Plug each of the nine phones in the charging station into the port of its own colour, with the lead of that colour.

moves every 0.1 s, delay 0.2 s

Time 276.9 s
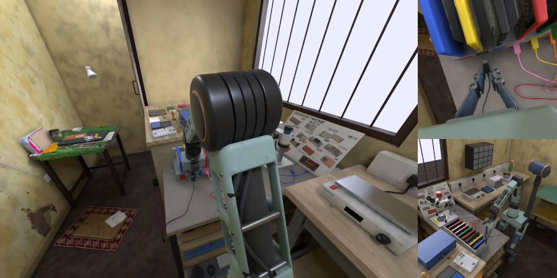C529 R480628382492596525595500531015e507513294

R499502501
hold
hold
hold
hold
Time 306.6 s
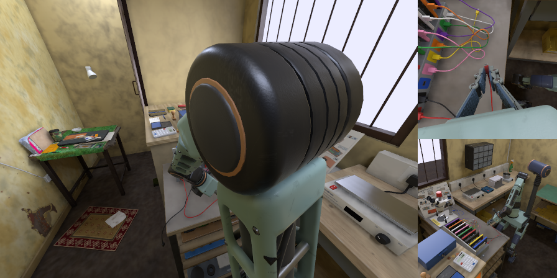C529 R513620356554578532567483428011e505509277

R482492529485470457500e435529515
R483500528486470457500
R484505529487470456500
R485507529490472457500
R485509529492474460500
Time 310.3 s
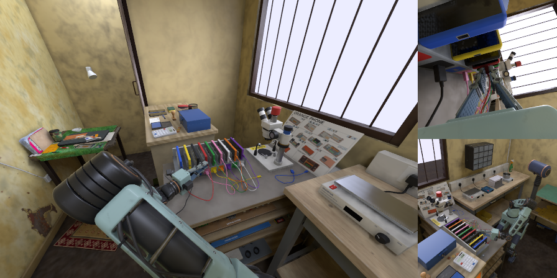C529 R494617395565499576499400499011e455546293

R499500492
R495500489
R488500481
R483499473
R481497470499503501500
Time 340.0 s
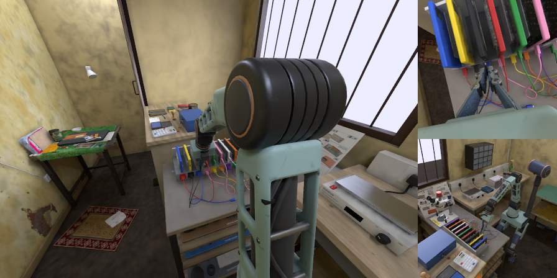C529 R490614389489593536595500531006e518510289

R498500505
R498500504
R499500503
R499500504
hold
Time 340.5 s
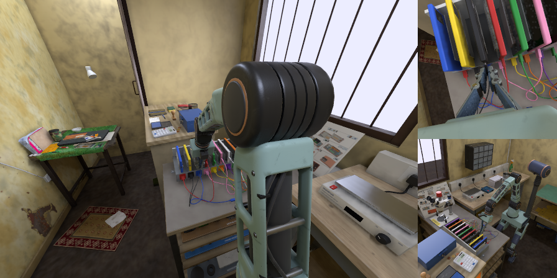C529 R489614391489593535595500531006e517511291

hold
R498500506
R497500509
R496500512
R495500515
hold
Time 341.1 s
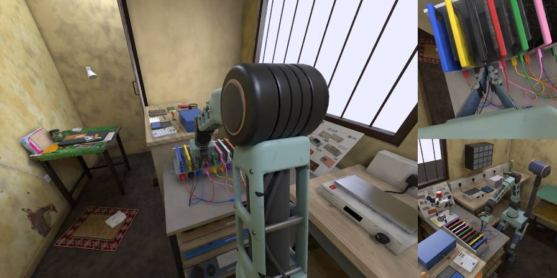C529 R489614391489593534595500531006e517511292

hold
R496500514
R496499513
hold
hold
R495499515
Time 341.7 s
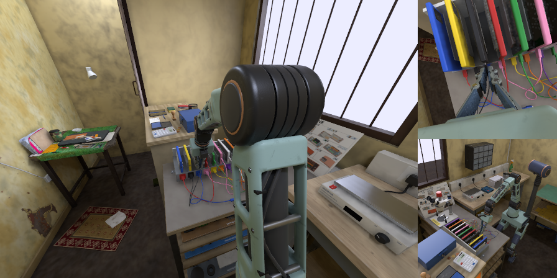C529 R489614392490594533595500531006e517511293

R495499516
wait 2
R496499513
R497499510
R498499507
R499498503
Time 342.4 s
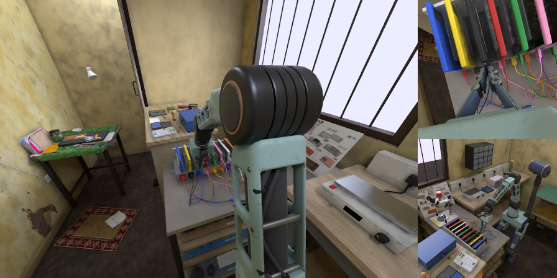C529 R489614391489594533595500531006e517511293

R500499500
R501500498
R501502498
R501503499
R500502500499500499500
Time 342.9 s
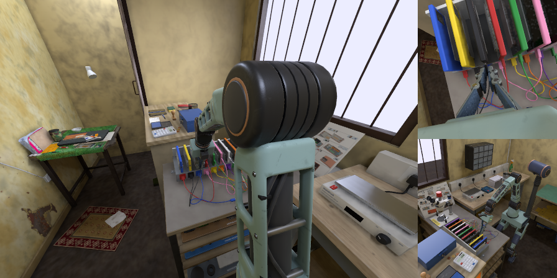C529 R489614390489593536595500531006e518510289

hold
hold
hold
hold
R499500501
R499500503
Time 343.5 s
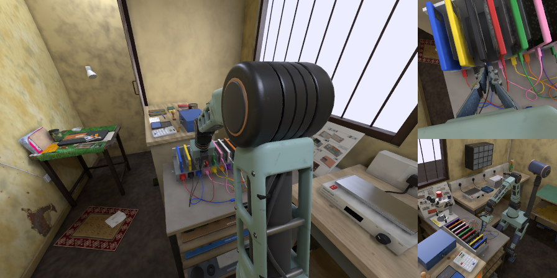C529 R489614390489593535595499531006e517510290

R498500504500500501500
R498500505
R498500506
R497500508
R497499508
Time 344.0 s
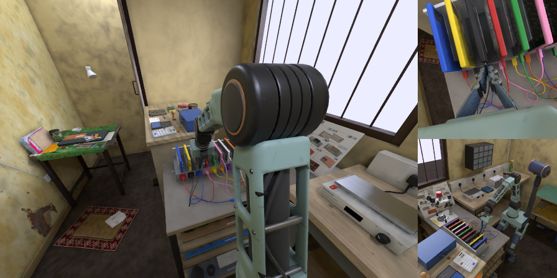C529 R489615392489593534595500531006e517511292

R497499508
R497499509
R496500511503500501500
hold
hold
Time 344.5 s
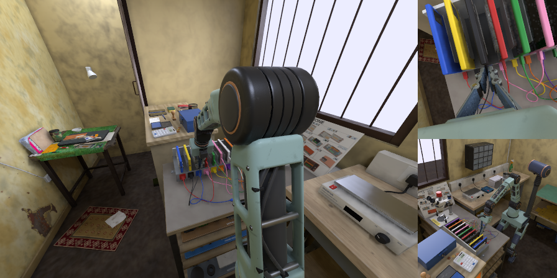C529 R488614393489594533595500531006e516512294

R497500508
R498500506503500501510
R498500503
R501501496
R502497494
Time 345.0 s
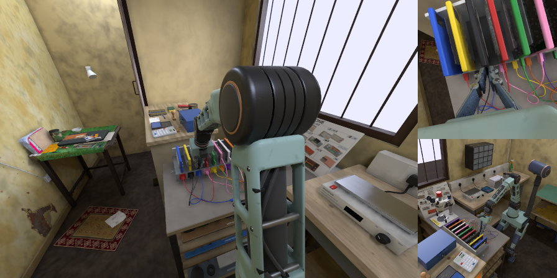C529 R488614393489593535595500531016e517511293

R502492494
R503484491
R505475487
R509467484500502500500
R514466486499505500500
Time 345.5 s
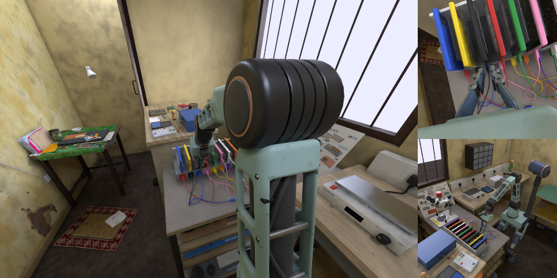C529 R490608388488593536595500531016e519509286

R526474492497513501500
R539487499495522501500
R551500505494530501500
R557507508495535502500
R561510510496537501500
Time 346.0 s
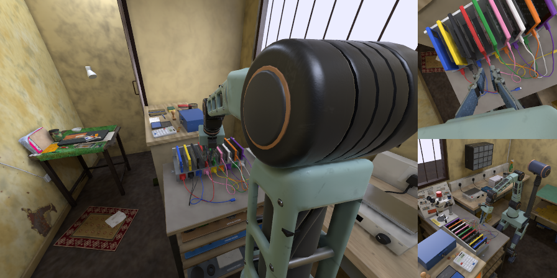C529 R506597385498594533600503500016e521508279

R562510510496538500500
R561511510497538500500
R562511510498539499500
R562510509499539498500
R560511510500538497500
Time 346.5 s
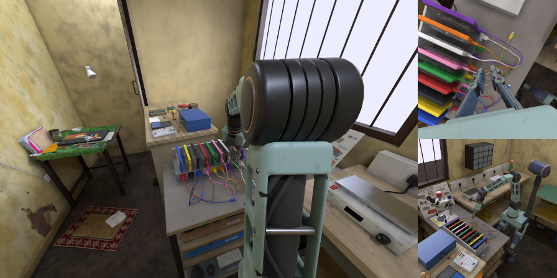C529 R540602390516596521575502434016e522511292

R555513509501534496500
R543513507501527497500
R528511505501517498500
R515510503501509498500
R505506501
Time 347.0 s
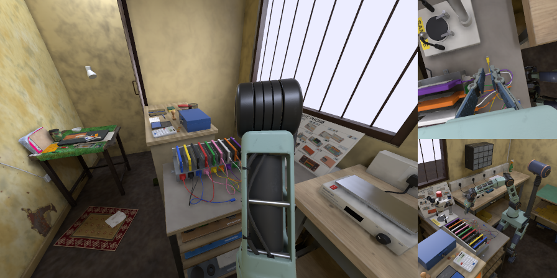C529 R565609394529595508529500404016e523518307

R500502500
hold
hold
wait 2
R498505500
R497511500
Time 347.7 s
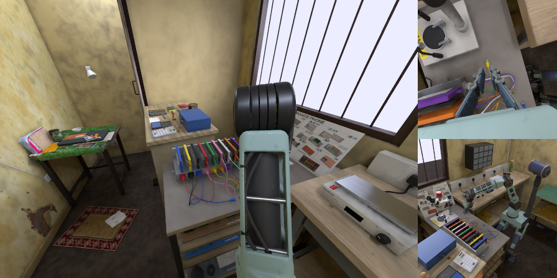C529 R567610395530595508526500404016e523518308

R496520500
R497527500500499500500
R501531502
R505531502
R507529502
